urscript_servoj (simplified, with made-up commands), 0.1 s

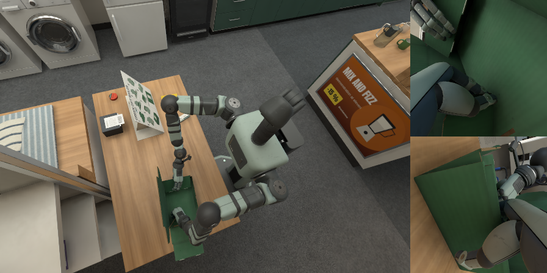R joints 101 22 24 114 -25 23 -122, 439 -33 42, 46 10 -88, 6 99 15, 65, tips 13 7 104, 18 89 104, 3 80 105, -10 79 102. L joints 106 -4 -17 97 -51 12 -95, 489 145 18, 36 7 -93, -4 100 6, 0, tips 22 -32 104, 18 -40 105, 4 -35 100, -10 -38 100. Torso joints 773. Base. Camera 452 197 1197, -23 -35 -91, -93 36 9
right: servoj([1.7547, 0.3832, 0.4217, 1.9900, -0.4380, 0.3950, -2.1217])
right: rq_move(49)
right: set_thumb([0.013, 0.007, 0.104])
right: set_index([0.018, 0.089, 0.104])
right: set_middle([0.003, 0.080, 0.105])
right: set_ring([-0.010, 0.079, 0.102])
left: servoj([1.8415, -0.0615, -0.3050, 1.6967, -0.8975, 0.2043, -1.6616])
left: rq_move(255)
left: set_thumb([0.022, -0.032, 0.104])
left: set_index([0.018, -0.040, 0.105])
left: set_middle([0.004, -0.035, 0.100])
left: set_ring([-0.010, -0.038, 0.100])
set_torso([0.773])
set_base([0.000, 0.000, 0.0000])

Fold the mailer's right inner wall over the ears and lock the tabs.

right: servoj([1.7556, 0.3813, 0.4226, 1.9880, -0.4349, 0.3943, -2.1184])
right: rq_move(59)
right: set_thumb([0.013, 0.007, 0.105])
right: set_index([0.018, 0.086, 0.106])
right: set_middle([0.004, 0.078, 0.106])
right: set_ring([-0.010, 0.076, 0.102])
left: servoj([1.8365, -0.0594, -0.3039, 1.6912, -0.8988, 0.2022, -1.6615])
left: set_thumb([0.017, -0.060, 0.090])
left: set_index([0.014, -0.013, 0.087])
set_base([0.000, 0.000, -0.0003])
